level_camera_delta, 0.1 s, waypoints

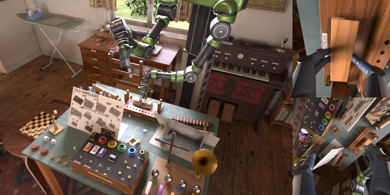R -91 600 963, 7 99 -7, -35 9 93, 126, tips 0 -75 145, 12 74 147, -12 74 147. L 8 1074 1248, 0 100 0, -37 0 -93, 42, tips 0 31 145, 12 -29 146, -12 -29 146. Base. Camera 1133, 2 64 77, 100 -3 0

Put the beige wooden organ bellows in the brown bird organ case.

R500500500500500500500t500501500i500500500m500500500 L503513498500499501485t500481495i500515496m500515496 B499501500
